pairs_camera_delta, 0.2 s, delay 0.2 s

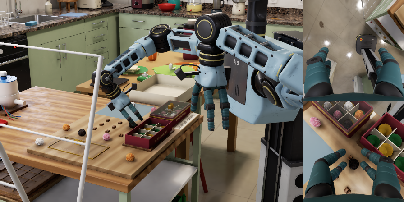R -68 70 1767, 55 71 44, 31 32 -90, 34, tips 18 -25 131, 19 25 131, -19 25 131, -19 -25 131. L 144 35 1094, 0 94 33, -23 -32 92, 112, tips 19 66 131, 19 -66 131, -19 -66 131, -19 66 131. Base. Camera 708, 0 -94 -33

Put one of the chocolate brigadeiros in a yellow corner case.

R: position x=+1 y=+9 z=+4 rotation rx=-0.1 ry=+0.0 rz=+0.2 grip=+1 thumb thumb_x=+0 thumb_y=+0 thumb_z=+0 index index_x=+0 index_y=+0 index_z=+0 middle middle_x=+0 middle_y=+0 middle_z=+0 ring ring_x=+0 ring_y=+0 ring_z=+0 | L: position x=+0 y=+0 z=+0 rotation rx=+0.0 ry=+0.0 rz=+0.1 | base forward=+0 left=+0 turn_left=+0.0
